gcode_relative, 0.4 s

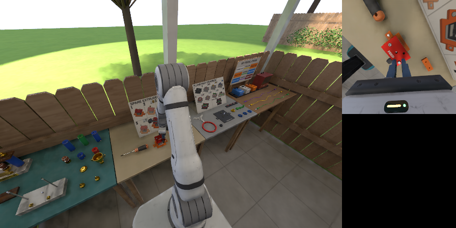R 506 -99 88, -1 0 -100, 86 -51 -1, 13. Base. Camera -2 110 768, 67 -36 -65, -47 -88 0

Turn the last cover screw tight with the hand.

G91 G1 X-0.3 Y0.5 Z0.2 A-0.1 B-0.3 C51.6 S13.1
